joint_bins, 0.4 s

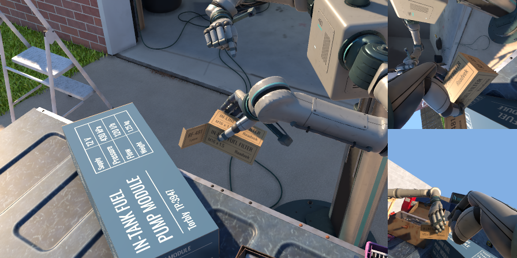R joints 78 48 109 121 -39 -18 -21, 414 119 355, -12 84 -53, 35 54 76, 0, tips 21 45 80, 18 49 119, 6 37 87, -9 31 78, -19 32 71. L joints 103 96 94 112 104 92 36, 455 311 268, 65 -19 -74, 44 88 16, 59, tips 15 -10 122, 21 -84 123, 4 -84 123, -13 -84 119, -27 -80 106. Torso joints 781. Camera 571 1088 948, -3 -76 -65, -99 9 -5

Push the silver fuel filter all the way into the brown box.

128 130 130 129 130 126 128 0 128 128 128 128 128 128 128 128 128 128 128 128 128 128 128 125 96 118 79 118 105 173 120 128 128 128 128 128 128 128 128 128 128 128 128 128 128 128 128
